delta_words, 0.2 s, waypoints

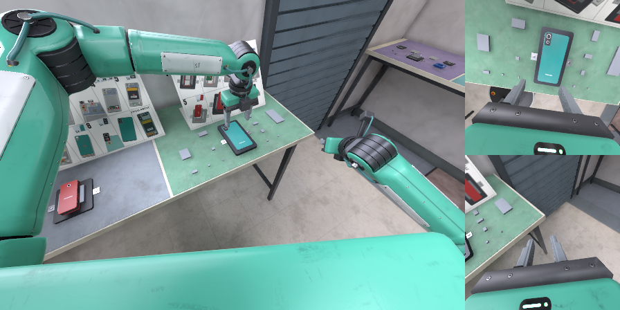R 351 450 408, 9 65 76, 99 -1 -11, 34. L 17 397 469, -4 100 7, 88 1 47, 70. Base. Camera 1389, 0 79 61, 100 0 0

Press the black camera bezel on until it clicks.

R right 0 L right 5 up 10 near 9 tipaway 0 B500500500
